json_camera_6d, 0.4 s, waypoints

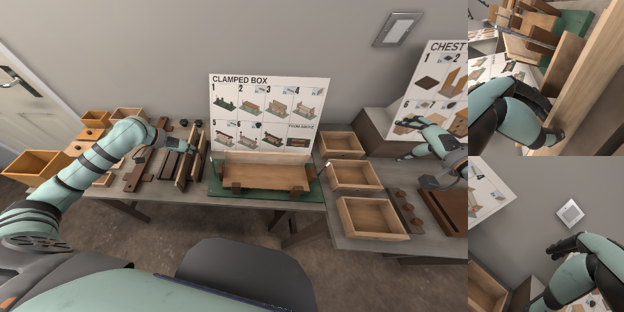R 452 -41 424, 6 1 100, 4 -100 0, 81, tips 13 -10 103, 18 89 104, 3 90 105. L -185 -14 609, 5 24 97, -100 -4 6, 20, tips 13 -23 105, 18 -56 105, 3 -55 106. Base. Head 12 48. Camera 550, -2 -58 -81
{"right": {"position": [0.452, -0.041, 0.424], "rotation": [-0.997, -0.043, 0.058, 0.043, -0.999, 0.004], "gripper": 0.081, "thumb": [0.013, -0.010, 0.103], "index": [0.018, 0.089, 0.104], "middle": [0.003, 0.090, 0.105]}, "left": {"position": [-0.185, -0.014, 0.609], "rotation": [-0.053, 0.971, -0.235, -0.997, -0.040, 0.061], "gripper": 0.020, "thumb": [0.013, -0.023, 0.105], "index": [0.018, -0.056, 0.105], "middle": [0.003, -0.055, 0.106]}, "base": [0.000, 0.000, 0.000], "head": [0.210, 0.838]}

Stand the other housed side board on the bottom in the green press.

{"right": {"position": [0.453, -0.041, 0.424], "rotation": [-0.997, -0.043, 0.058, 0.043, -0.999, 0.004], "gripper": 0.081, "thumb": [0.013, -0.010, 0.103], "index": [0.018, 0.089, 0.104], "middle": [0.003, 0.090, 0.105]}, "left": {"position": [-0.184, -0.009, 0.623], "rotation": [-0.050, 0.971, -0.234, -0.998, -0.038, 0.052], "gripper": 0.005, "thumb": [0.013, -0.030, 0.105], "index": [0.018, -0.047, 0.106], "middle": [0.003, -0.045, 0.106]}, "base": [0.000, 0.000, 0.000], "head": [0.210, 0.838]}
